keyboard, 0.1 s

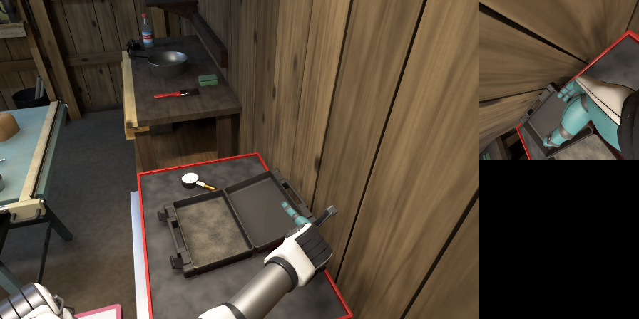R 145 638 584, -28 22 93, 55 83 -3, 85, tips 15 -3 124, 24 97 125, 6 97 126, -10 40 66. Camera 1731, 0 61 79, 100 0 0

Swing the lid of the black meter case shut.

> d6 r1 w1 k1 e2 j2
